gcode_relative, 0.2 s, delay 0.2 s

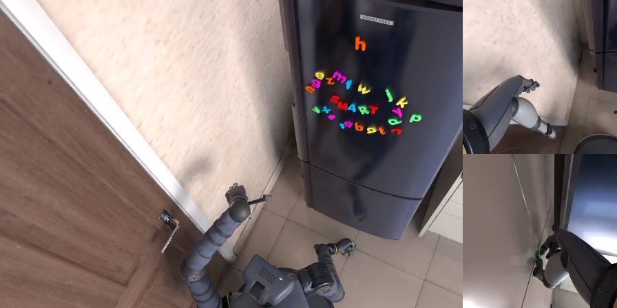R 264 -499 2, -53 -51 -67, 66 -75 5, 0, tips 17 34 106, 19 56 108, 6 43 71, -10 40 63, -21 40 57. L 370 -50 939, 0 0 -100, -100 0 0, 96, tips 15 12 123, 21 -106 124, 4 -106 125, -13 -107 122, -28 -104 102. Camera -251 -124 2397, 50 4 -87, -28 -94 -20

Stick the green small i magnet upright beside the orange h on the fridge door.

T1 G91 G1 X0.0 Y0.2 Z3.5 A0.0 B0.0 C0.0 S0.3
